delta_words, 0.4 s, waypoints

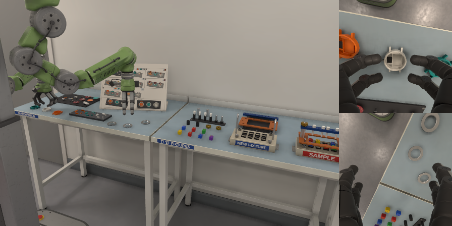R -198 477 1332, 0 100 0, -9 0 100, 126, tips 18 -74 147, 18 74 147, -18 74 147, -18 -74 147. L -751 581 1626, 0 100 0, -97 0 25, 44, tips 18 30 130, 18 -30 131, -18 -30 131, -18 30 131. Base. Camera 612, 0 36 93, 100 -1 0

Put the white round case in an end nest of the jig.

R right 0 L right 1 down 25 away 1 cw 2 open 1t500500500i500500500m500500500r500500500
